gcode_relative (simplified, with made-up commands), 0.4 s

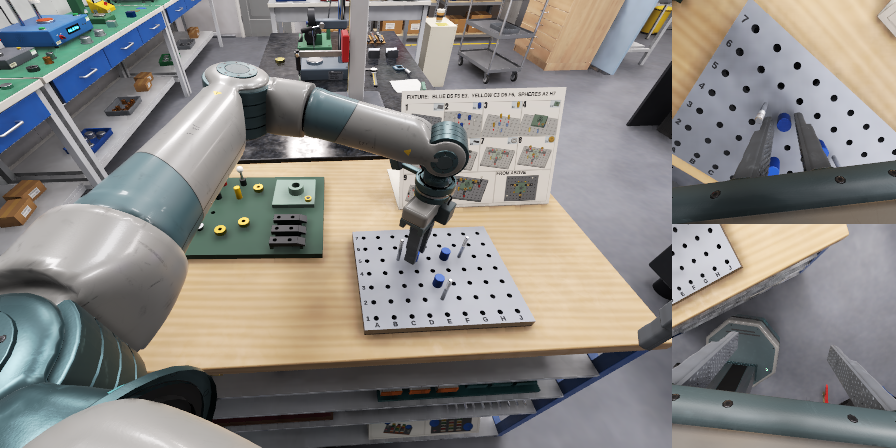R 453 -261 224, 0 0 -100, 0 -100 0, 128. L 589 116 48, 0 0 -100, 99 -14 0, 30. Base. Head 31 45. Camera 126 41 573, 60 36 -71, 51 -86 0

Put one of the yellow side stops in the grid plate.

T2 G91 G1 X-1.7 Y28.0 Z78.7 A0.0 B0.0 C-1.0 S30.3
